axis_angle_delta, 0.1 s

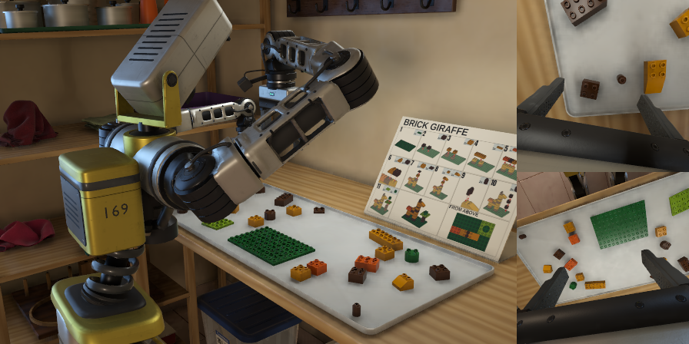R 340 -25 284, 0 0 -100, 0 100 0, 110. L 536 420 74, 0 -18 -98, -97 25 -5, 110. Base. Camera -346 -1005 549, 52 81 -27, 84 -54 -3

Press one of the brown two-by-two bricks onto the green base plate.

right position: 0.0 0.0 0.0
left position: 1.2 0.1 0.7; rotation: 0.99 0.11 0.00 5.1
base: 0.0 0.0 0.0
